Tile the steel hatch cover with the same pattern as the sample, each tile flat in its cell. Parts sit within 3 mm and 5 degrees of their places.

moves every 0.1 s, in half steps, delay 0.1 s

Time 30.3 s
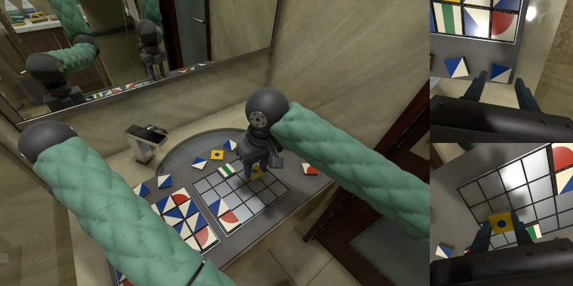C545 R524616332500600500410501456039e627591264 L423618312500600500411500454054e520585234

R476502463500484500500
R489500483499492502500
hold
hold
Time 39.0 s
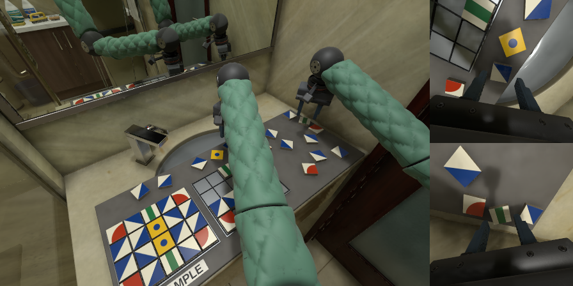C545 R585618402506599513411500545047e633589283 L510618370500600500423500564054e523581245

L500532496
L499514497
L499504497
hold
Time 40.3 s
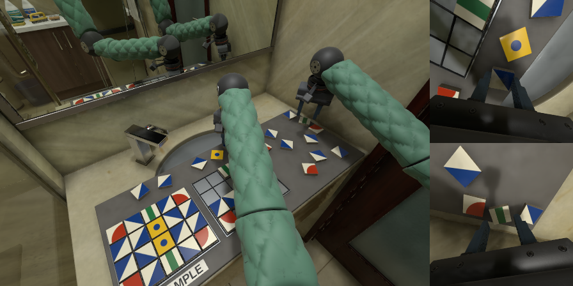C545 R585618402506599513411500545047e633589283 L510624370500600500423500564039e524582244

L502460490500502500500
L505460476500508500500
L508472456500516500500
L511482438500522500500
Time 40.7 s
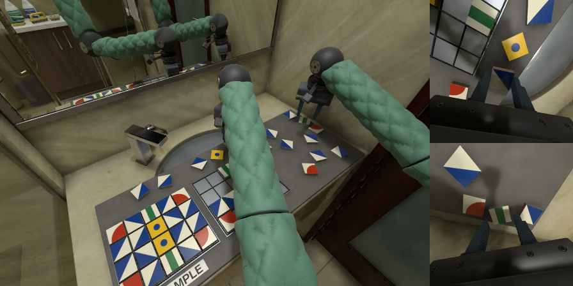C545 R585618402506599512411500545047e634589283 L511617366500600500425500567039e523582243

L513492426500526500500
L513500428500526500500
L510504440498522499500
L507504460498516499500e494506472
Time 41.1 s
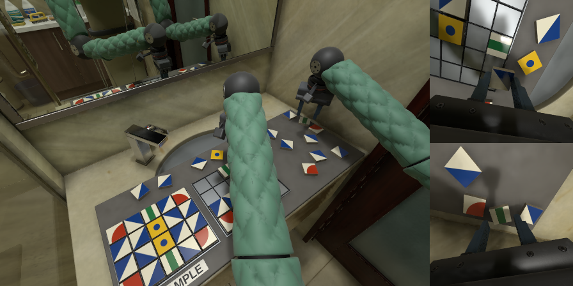C545 R585618402506599513411500545047e633589283 L514616350499600500441500581039e518587227

L505504476
L502502490500502500500
hold
hold
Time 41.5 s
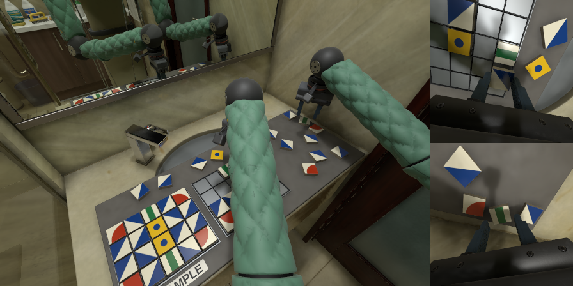C545 R585618402506599512411500545047e633589283 L515617348500600500444500583039e518587224

hold
hold
R499516497 L501516498
R497532497 L501532498501502498500
R498528495 L501526498
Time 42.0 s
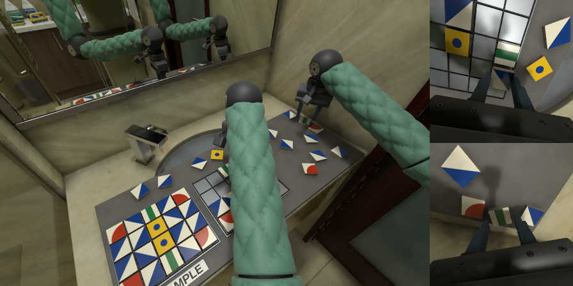C545 R585622402506599512411500545047e633589282 L515621348500600499444501583039e518587223

R499516497 L499514497502500501500
hold
R501498498500502500488 L500500496500500500515
hold
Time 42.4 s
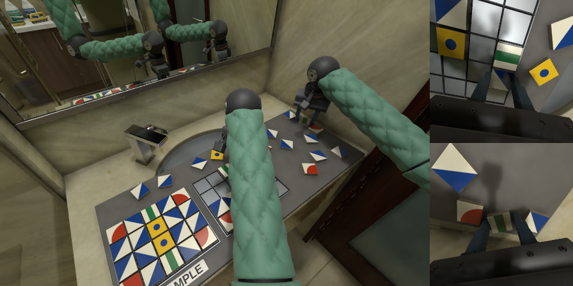C545 R585624402506599512411500545047e633589282 L515623347500600500444500583039e518587223

hold
R499496497
R499494497 L499494497
R499478497e503498514 L499478497
